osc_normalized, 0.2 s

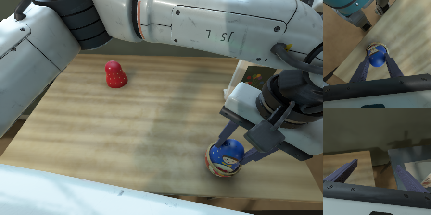R 673 -351 206, 60 -11 -79, -17 -99 1, 128. L 285 -131 112, 0 0 -100, 51 86 0, 50. Base. Head 10 54. Camera 142 13 440, 58 10 -81, 17 -98 0

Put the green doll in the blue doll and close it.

[0.000, 0.000, 0.000, 0.000, 0.000, 0.000, -1.00, 0.001, -0.001, -0.029, 0.000, 0.000, 0.000, 0.41, 0.000, 0.000, 0.000, 0.000, 0.000]
